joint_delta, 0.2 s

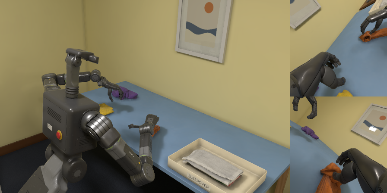R joints 33 28 -39 109 -162 32 -159, 568 -38 835, 56 38 -74, 62 41 67, 31, tips 15 24 124, 21 70 125, 4 70 126, -12 70 121, -28 72 109. L joints 85 71 -73 111 82 -50 9, 524 270 922, 15 -9 -98, -83 52 -18, 44, tips 15 -17 124, 21 -76 125, 4 -76 125, -13 -76 122, -28 -79 110. Torso joints 208. Base. Camera -576 -1152 1721, 64 66 -40, 73 -69 3

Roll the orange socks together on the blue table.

R493511504524500528507499t500500500i500500500m500500500r500500500l500500500 L500500500500500500500501t500501500i500500500m500500500r500500500l500500500 B500500500
